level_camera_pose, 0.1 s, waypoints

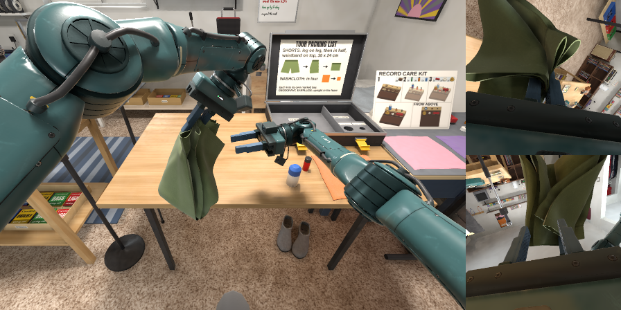R 12 328 472, -97 4 -24, 24 0 -97, 46. L -101 246 408, -63 74 -22, -70 -67 -24, 8. Base. Head 0 38. Camera 1347, 0 62 79, 100 0 0
R503582368403504476524500403046 L475562352437574478430433476008 B500500500 E500500

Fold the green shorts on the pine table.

R502582368403504476524500403046 L475562352437575478429433476004 B499499500 E505498
